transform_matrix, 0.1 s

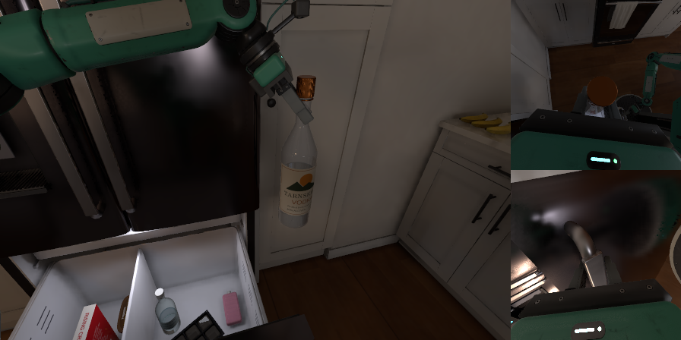R 293 44 648, 55 69 -47, -42 -26 -87, 33. L 588 65 1199, 13 -63 -77, -98 -20 0, 28. Base. Head 17 32. Camera 141 26 1343, 81 25 -53, 29 -96 0
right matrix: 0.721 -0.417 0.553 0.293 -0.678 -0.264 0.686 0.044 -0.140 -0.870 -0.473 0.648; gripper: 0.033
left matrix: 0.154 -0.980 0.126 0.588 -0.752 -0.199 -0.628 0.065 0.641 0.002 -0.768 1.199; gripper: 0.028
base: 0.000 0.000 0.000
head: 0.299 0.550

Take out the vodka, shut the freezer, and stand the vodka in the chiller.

right matrix: 0.723 -0.419 0.549 0.292 -0.675 -0.259 0.691 0.046 -0.148 -0.870 -0.470 0.654; gripper: 0.000
left matrix: 0.152 -0.979 0.135 0.591 -0.747 -0.203 -0.633 0.062 0.648 -0.005 -0.762 1.214; gripper: 0.000
